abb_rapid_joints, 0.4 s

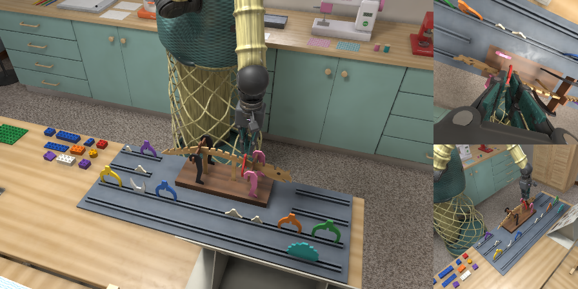R joints 140 -8 -8 110 22 -31 21, 705 -237 207, 1 0 -100, -65 -76 0, 10. Torso joints 649. Base. Camera 1408 -691 935, -68 33 -66, 45 89 -1
MoveAbsJ [139.6,-8.2,-8.1,110.1,21.9,-31.5,21.2], vmax, fine, tool0;
g_MoveTo 10.0;
Set_torso [649.5];
Set_base [0.0,0.0,0.0];

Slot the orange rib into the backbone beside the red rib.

MoveAbsJ [136.8,-6.1,-6.2,103.6,15.5,-33.9,11.4], vmax, fine, tool0;
